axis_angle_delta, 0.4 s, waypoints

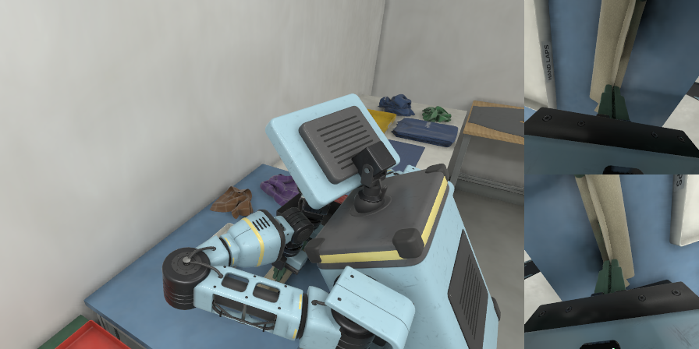R 335 -59 57, 22 1 -97, 97 0 22, 2. L 334 71 57, 23 1 -97, -97 0 -23, 2. Base. Camera -28 707 821, 47 -72 -50, -84 -54 -1

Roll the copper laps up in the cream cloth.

right position: -1.0 0.0 -1.0; rotation: 0.06 -1.00 -0.05 1.4; gripper: 0.3
left position: -1.0 0.0 -1.0; rotation: -0.09 -1.00 -0.03 1.4; gripper: 0.4
base: 0.0 0.0 0.0
